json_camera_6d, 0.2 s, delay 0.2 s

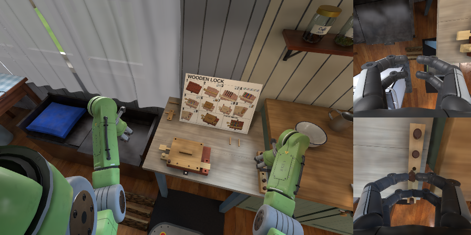R 429 246 790, 1 62 78, 99 12 -10, 10, tips 19 -13 130, 18 13 131, -18 6 127, -18 -6 127. L -267 88 787, -4 48 88, 93 33 -14, 15, tips 18 15 131, 18 -16 130, -18 -16 131, -18 16 131. Base. Camera 1651, 0 -63 -78
{"right": {"position": [0.429, 0.246, 0.790], "rotation": [0.152, -0.774, 0.614, 0.988, 0.115, -0.099], "gripper": 0.010, "thumb": [0.019, -0.013, 0.130], "index": [0.018, 0.013, 0.131], "middle": [-0.018, 0.006, 0.127], "ring": [-0.018, -0.006, 0.127]}, "left": {"position": [-0.267, 0.088, 0.787], "rotation": [0.359, -0.812, 0.460, 0.933, 0.331, -0.144], "gripper": 0.015, "thumb": [0.018, 0.015, 0.131], "index": [0.018, -0.016, 0.130], "middle": [-0.018, -0.016, 0.131], "ring": [-0.018, 0.016, 0.131]}, "base": [0.000, 0.000, 0.000]}

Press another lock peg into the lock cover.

{"right": {"position": [0.335, 0.230, 0.766], "rotation": [0.178, -0.767, 0.616, 0.984, 0.139, -0.111], "gripper": 0.000, "thumb": [0.018, -0.010, 0.128], "index": [0.018, 0.005, 0.127], "middle": [-0.018, 0.006, 0.128], "ring": [-0.018, -0.007, 0.127]}, "left": {"position": [-0.268, 0.088, 0.787], "rotation": [0.359, -0.812, 0.460, 0.933, 0.330, -0.145], "gripper": 0.015, "thumb": [0.018, 0.015, 0.131], "index": [0.018, -0.016, 0.130], "middle": [-0.018, -0.016, 0.131], "ring": [-0.018, 0.016, 0.131]}, "base": [0.000, 0.000, 0.000]}
